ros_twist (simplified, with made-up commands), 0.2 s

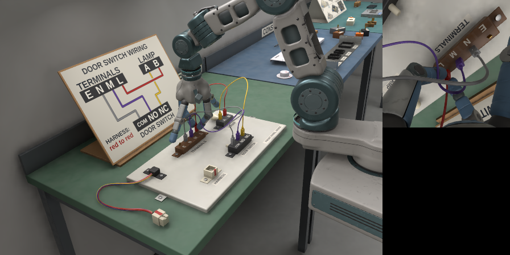R 562 153 64, 3 -5 -100, 99 17 2, 6, tips 0 -12 157, 121 0 141, 0 13 157, -119 0 142. Base. Camera -187 862 601, 65 -60 -47, -70 -71 -8

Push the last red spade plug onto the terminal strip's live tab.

twist: {linear: {x: 0.001, y: -0.001, z: 0.038}, angular: {x: 0.13, y: 0.11, z: 0.00}}
gripper: {position: 0.002}
thumb: {thumb_x: 0.000, thumb_y: 0.000, thumb_z: 0.000}
index: {index_x: 0.000, index_y: 0.000, index_z: 0.000}
middle: {middle_x: 0.000, middle_y: 0.002, middle_z: 0.006}
ring: {ring_x: 0.000, ring_y: 0.000, ring_z: 0.000}
cmd_vel: {linear: {x: 0.000, y: 0.000}, angular: {z: 0.00}}
